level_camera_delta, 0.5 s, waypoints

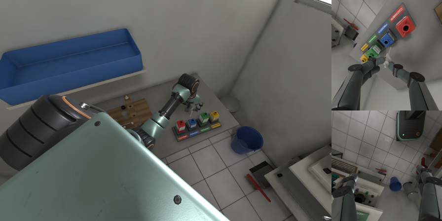R 515 508 -84, 0 100 0, -77 0 64, 126, tips 0 -75 146, 12 74 147, -12 74 147. L 151 647 473, 24 96 17, -90 15 41, 10, tips 0 10 145, 12 -11 145, -12 -23 147. Base. Head 40 55. Camera 875, 0 82 57, 100 0 0

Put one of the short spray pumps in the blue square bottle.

R499499499 L520512492501508499490t500494498i500507497m500501500 B500500500 E499500
